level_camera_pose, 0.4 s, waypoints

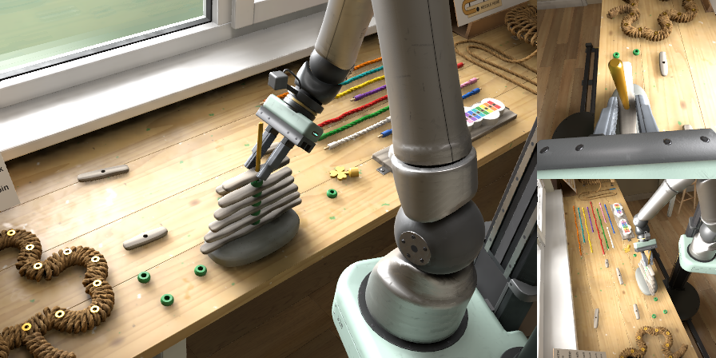R 27 679 823, -52 73 -44, -64 0 77, 24. Base. Camera 1617, 4 65 76, 100 -7 0
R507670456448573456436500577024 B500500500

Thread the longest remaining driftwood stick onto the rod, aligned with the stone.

R507672456448573456436500577037 B499500500
